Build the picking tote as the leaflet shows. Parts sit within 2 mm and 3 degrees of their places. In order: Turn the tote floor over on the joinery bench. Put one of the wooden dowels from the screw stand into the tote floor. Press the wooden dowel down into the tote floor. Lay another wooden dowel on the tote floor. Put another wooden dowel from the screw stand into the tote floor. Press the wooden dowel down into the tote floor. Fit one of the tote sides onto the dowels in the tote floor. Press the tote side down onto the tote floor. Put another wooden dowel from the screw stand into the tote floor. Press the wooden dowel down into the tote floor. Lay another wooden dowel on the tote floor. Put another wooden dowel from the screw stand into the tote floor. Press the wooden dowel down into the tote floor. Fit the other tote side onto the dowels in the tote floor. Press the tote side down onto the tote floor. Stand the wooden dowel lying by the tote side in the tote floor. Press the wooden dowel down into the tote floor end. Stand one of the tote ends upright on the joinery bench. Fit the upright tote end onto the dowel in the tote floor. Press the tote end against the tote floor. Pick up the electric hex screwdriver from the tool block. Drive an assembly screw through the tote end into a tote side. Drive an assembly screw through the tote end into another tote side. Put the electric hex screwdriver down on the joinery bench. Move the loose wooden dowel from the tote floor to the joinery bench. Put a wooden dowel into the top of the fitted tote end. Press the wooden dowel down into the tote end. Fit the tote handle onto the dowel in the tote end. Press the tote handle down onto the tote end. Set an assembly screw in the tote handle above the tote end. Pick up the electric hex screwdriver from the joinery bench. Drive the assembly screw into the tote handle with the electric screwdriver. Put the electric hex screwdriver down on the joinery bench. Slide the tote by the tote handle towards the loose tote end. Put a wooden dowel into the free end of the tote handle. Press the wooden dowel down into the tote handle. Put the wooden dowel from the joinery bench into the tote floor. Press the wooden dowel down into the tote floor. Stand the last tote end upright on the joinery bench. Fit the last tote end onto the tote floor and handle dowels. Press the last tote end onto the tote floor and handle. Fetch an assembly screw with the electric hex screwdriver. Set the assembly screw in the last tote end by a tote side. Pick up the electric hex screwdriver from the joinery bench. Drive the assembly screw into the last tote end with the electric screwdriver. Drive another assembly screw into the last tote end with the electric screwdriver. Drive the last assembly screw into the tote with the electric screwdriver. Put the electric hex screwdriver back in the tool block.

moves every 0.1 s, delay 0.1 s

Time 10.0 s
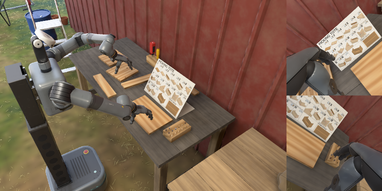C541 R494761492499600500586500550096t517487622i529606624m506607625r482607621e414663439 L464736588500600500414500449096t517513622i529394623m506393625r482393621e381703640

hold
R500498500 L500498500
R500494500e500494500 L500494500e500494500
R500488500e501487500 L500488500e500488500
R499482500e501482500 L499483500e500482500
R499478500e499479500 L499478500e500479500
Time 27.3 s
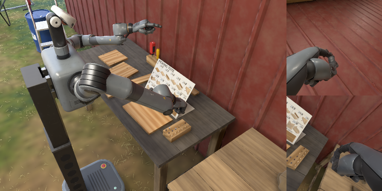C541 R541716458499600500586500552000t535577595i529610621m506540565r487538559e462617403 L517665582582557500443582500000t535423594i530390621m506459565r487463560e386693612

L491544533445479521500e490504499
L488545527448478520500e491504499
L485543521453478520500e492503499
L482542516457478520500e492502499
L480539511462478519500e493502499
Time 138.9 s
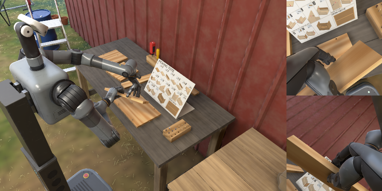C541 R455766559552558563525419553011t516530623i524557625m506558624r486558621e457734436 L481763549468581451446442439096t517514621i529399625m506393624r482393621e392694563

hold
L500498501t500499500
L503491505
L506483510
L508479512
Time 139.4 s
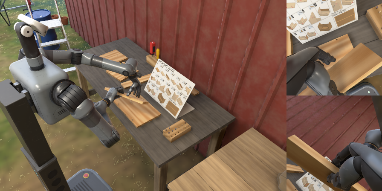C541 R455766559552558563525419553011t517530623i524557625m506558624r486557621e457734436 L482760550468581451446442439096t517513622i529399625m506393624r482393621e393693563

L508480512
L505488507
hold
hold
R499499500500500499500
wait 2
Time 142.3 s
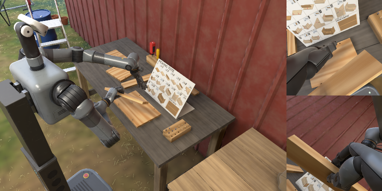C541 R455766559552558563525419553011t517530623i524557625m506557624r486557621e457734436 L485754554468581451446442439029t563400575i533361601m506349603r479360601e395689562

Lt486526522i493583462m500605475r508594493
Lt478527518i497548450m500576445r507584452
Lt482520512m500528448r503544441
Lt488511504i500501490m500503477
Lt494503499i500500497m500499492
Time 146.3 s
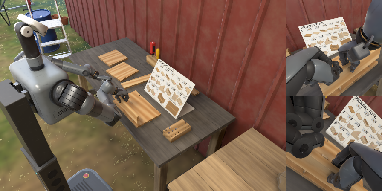C541 R457791569500600501580499560011t516530623i524557625m506557624r486558620e456727466 L436775581529587460407516466000t537437602i525457565m506459565r487463560e320702573

R498507501498501499500 Lt500499499
hold
R499501500
R500502500
R500506499
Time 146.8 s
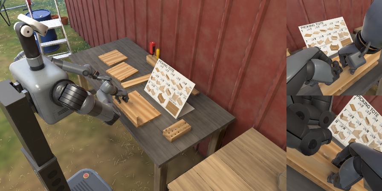C541 R457794569501600499581500559011t516530623i524557625m506558624r486558620e455727468 L436775581529587460407516466000t538437602i525457565m506459565r487463560e320702573

R500507499
R500506500
R500507499
R500508499
R500508499499500500500
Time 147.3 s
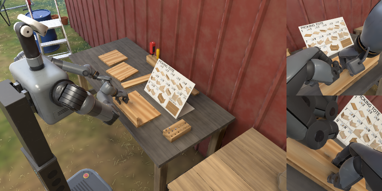C541 R457796570501600499581500559011t516530623i524557625m506557624r486558620e454727468 L436775580529587460407516466000t538437602i525457565m506459565r487463560e320702573

hold
hold
R500504499t506538483i498475488m500489495r500495498e503498500 L508506496
R500499500500500500500t501512497i499492498m500497499r500498499 L516512491
R500487500t500499500i500501500m500501500r500501500 L519514489
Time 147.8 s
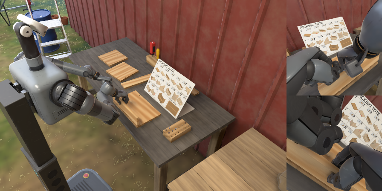C541 R457797570501600499581500559012t516529623i524557625m506558625r486558620e454727469 L438777579529587460407516466000t538437602i525457565m506459565r487463560e321703573

R501475499501500500500t500499500r500501500 L519513488
R503471493504498502500t500499499i500502499m500502499r500502500 L517512487501500499500
R507478484507495504500t500500499i500502500m500503500r500503500 L516512486
R511485478511493505500t500497500i501508500m500506500r499507500 L517512487
R514489474513492507500t500493500i501512499m500511500r499511500 L518512488
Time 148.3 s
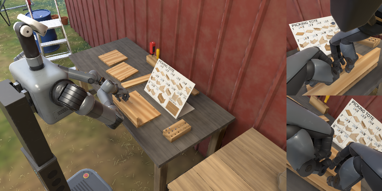C541 R458785566497600507578498563018t516527623i525560625m506561624r486561620e460727461 L448784572530587460407516466000t538437602i525457565m506459565r487463560e329712569

R513491473514491508500t501495500i501510499e521496447 L511507493
R511491475513491507500t501498500e518493452 L503502498
R506493485508495504500e509495471 L499500500
hold
hold
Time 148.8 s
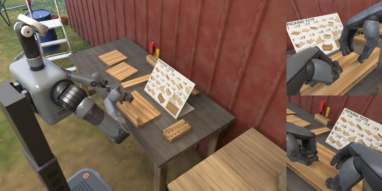C541 R464781555485595526570492571033t517522623i526571624m506571624r485571621e469726437 L452787570530587461407516466000t538437602i525457565m506459565r487463560e333716566

hold
R501501500
hold
hold
R501501499
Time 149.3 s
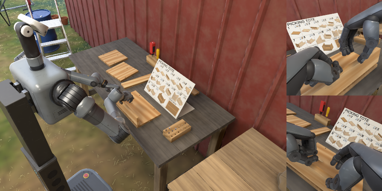C541 R464781555485595526570492571033t517522623i526571624m506571624r485571621e469726437 L452787570530587461408516466000t538437602i525457565m506459565r487463560e333716566

hold
hold
hold
hold
Rt504502501i500504501m500501501
Rt527514499i502520500m500514503r500505501
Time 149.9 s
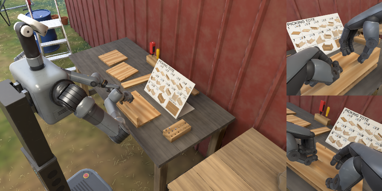C541 R464781555485595526570492571033t517522623i526571624m506571624r485571621e469726437 L452787570530587461408516466000t538437602i525457565m506459565r487463560e333716566

Rt547534487i504543492m500539502r498522502
Rt547552470i506561476m500566487r495552493
Rt521561458i505548474m500561477r494562479
Rt494549463m500539477r496543479
Rt486528479i501509491r498519486
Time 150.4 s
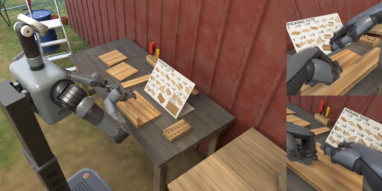C541 R464781555485595526570492571040t574583589i533637603m506642612r480631610e469726437 L452787570530587461408516466000t538437602i525457565m506459565r487463560e333716566

Rt490509495i500497503m500503497
Rt498496505i496461520m500480514r501492506
Rt497485515i492416507m500424518r505446520
Rt488474520i493411465m500396481r508406494
Rt479471519i496445447m500419446r507413454
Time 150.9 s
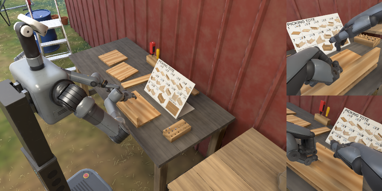C541 R464781555485595526570492571000t561591586i526575615m506598626r482605620e469726437 L452787570530587461408516466000t538437602i525457565m506459565r487463560e333716566

Rt479480512i500484464r503455440
Rt489490505r500491462
Rm500500493
Rt498498501m500500495r500500496
R502505495503498502500 L500504500
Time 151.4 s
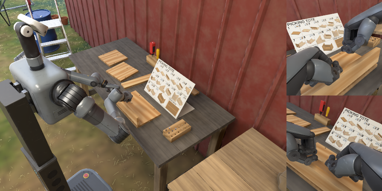C541 R464781555485595526570492571000t541566602i525542570m506540568r487538560e469726437 L452787570530587461408516466000t538437602i525457565m506459565r487463560e333716566

R507514486508495504500i500500498 L500510500
R510520479511493505500t498500499i500500498 L500513500
R511522477512493506500i500500498 L500512500501500500500
R508521482510494506500i500500498 L500509500
R504518490505496503500t498500500i500500498
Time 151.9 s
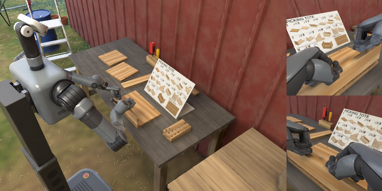C541 R468790547474589538564486576000t539564602i525542568m506540565r487538559e468726425 L452792570530587461407517466000t538437602i525457565m506459565r487463560e335717566

R501514497502499501500i500500498 L500503501
R499512500i500500498 L500506501
R500509501i500500498 L500508500
R500510499 L500508500
R500512499r500500501 L499509500
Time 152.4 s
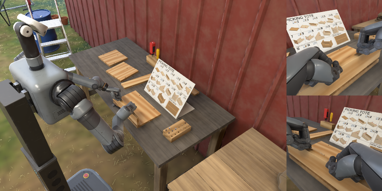C541 R469795546472587541562484577000t538563602i525542566m506540565r487537558e463729423 L452795570531587461408517466000t538437602i525457565m506459565r487463559e337718566

R500514499t499501499 L499512500
R500516500 L499514500
R500517500499500502500r500500501 L499514500r500499500
R500518499 L499515500
R500519499r500500502 L498516499
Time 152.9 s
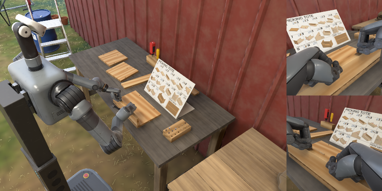C541 R469797546474587541561482577000t538563602i525542566m506540565r487537558e461730424 L452796570531588464408519466000t538437602i525457565m506459565r487462558e338718565

R500520500 L498517499r500500502
R500520500 L498517499
R500520499 L498516499
L498516499r500500503
hold
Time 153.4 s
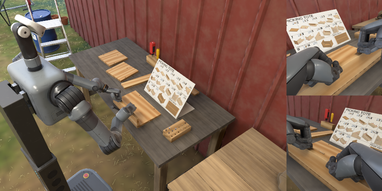C541 R468798546475588541561481577000t538563602i525542566m506540565r487537559e460731425 L452797571532588465408520466000t538437602i525457565m506459565r487462558e339719565

Lr500500504
hold
R501520500 L497516498r500499504
R501521500 L497517498
R500522500 Lr500499504
R500523500
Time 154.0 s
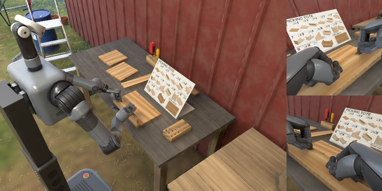C541 R468798546475588541561481577000t538563602i525542566m506540565r487537559e460731425 L452798571532588466408520467000t538437602i525457565m506459565r487463558e339719564

hold
hold
R500521500r500501501 L498517499
R500519500 L498519499
R501517500 L498520498
R501517501 Lr500499504
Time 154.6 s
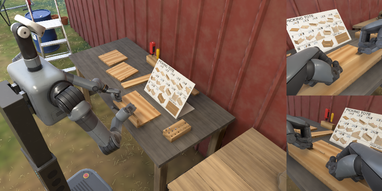C541 R468798546475588541561481577000t538563602i525542566m506540565r487538560e460731425 L452798571532588465408520466000t538437602i525457565m506459565r487462559e340719565

Rr500499500
L496521497r500499505
L496520497
R501518501r500499500 L496518497
R501519501 L496517497
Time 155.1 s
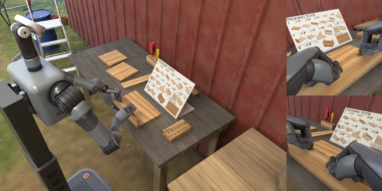C541 R468798546475588541561481577000t538563602i525542566m506540565r487538560e460731425 L453798571533587464409520463000t538437602i525457565m506459565r487462558e340719565

Lr500500505
hold
hold
R501520500
R501522500
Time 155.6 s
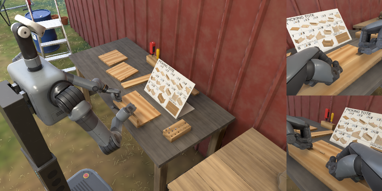C541 R468798546475588541561481577000t538563602i525542566m506540565r487537559e460731425 L452798571532588465408520465000t538437602i525457565m506459565r487463559e339719564

R500523500
hold
R500523500
hold
R500521499 L498518498
R500519499 L498520498r500499503
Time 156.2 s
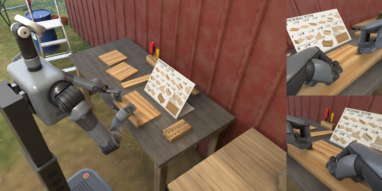C541 R469799546476588541561481577000t538563602i525542566m506540565r487537559e459732425 L452798571532588465408520466000t538437602i525457565m506459565r487463560e340719565

R500518500r500500501 L498521498e509493507
L497521497
R501517501
hold
R501518501 L495520497r500500505
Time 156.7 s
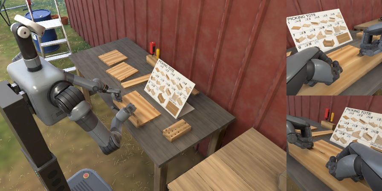C541 R468798545475588541560481577000t538563602i525542566m506540565r487538560e460731425 L453798571534587463409519463000t538437602i525457565m506459565r487462558e340718565

R501519501r500500499 L495519497
Lr500500505
L496518497
hold
hold
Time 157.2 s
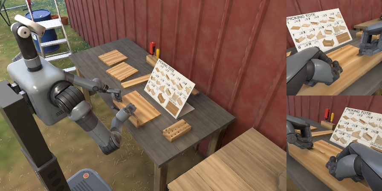C541 R468799546475588541561481577000t538563602i525542566m506540565r487538559e460731425 L453798571533587464409519464000t538437602i525457565m506459565r487463559e340719565

R501521500 Lr500499505
R501522500
R500523500 L497517497
hold
L498516497
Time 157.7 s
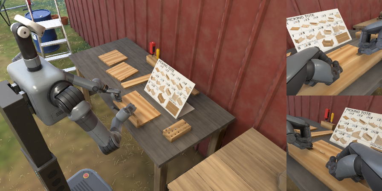C541 R469799546475588541560481577000t538563602i525542566m506540565r487538559e459732426 L452798571532588465408520465000t538437602i525457565m506459565r487462560e340719565

Rr500499501
R500521499 L498518497r500500503
R500519499 L498520497
Rr500500501
R501518500 L497521497
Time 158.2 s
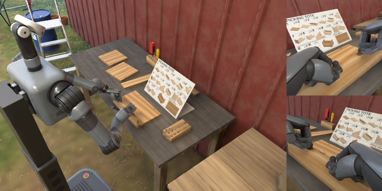C541 R468799546475588541560481577000t538563602i525542566m506540565r487537560e460731425 L453798571533588465409520465000t538437602i525457565m506459565r487463559e340719565

L496522497
hold
R501519501 L495520497r500499505
R501520501r500500499 L495519497
hold
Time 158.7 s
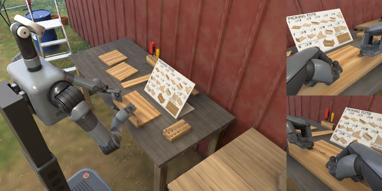C541 R468798546475588541560481577000t538563602i525542566m506540565r487538560e460731425 L453798571533587463409519462000t538437602i525457565m506459565r487463558e341718565

hold
Lr500499505
hold
R501519500 L497517497
R501511500499501503500r500499500 L498510498498502501500
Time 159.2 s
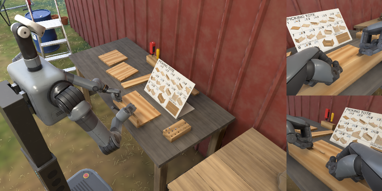C541 R468799546475588541560481577000t538563602i525542566m506540565r487538559e459731425 L453798571533587464409519464000t538437602i525457565m506459565r487463559e340719565

R501501499500500501500e502498493 L500500499499501500500
R501487500501500501500 L501486499498500500500
R501474500 L503472496496499499500r500499502
R499466499 L500465497r500500497
R498468498r500501500 L498468497r500501496
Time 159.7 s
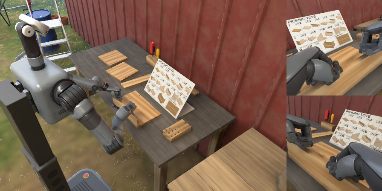C541 R469793546475588541560481578000t538563602i525542566m506540565r487537559e464729422 L453792572532588464409519464000t538437602i525457565m506459565r487462564e335720563

R499481499 L499480499
R501495501
L501502501500500500500r500500499
hold
hold
